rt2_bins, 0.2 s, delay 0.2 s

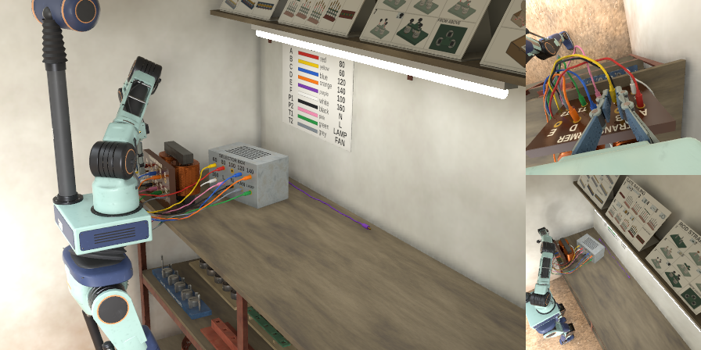R 283 562 126, 9 -1 -100, 0 100 -1, 12. Base. Camera -510 -1988 966, 43 84 -31, 89 -46 -1

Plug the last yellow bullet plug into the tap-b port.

0 132 128 128 128 128 128 255 128 128 128
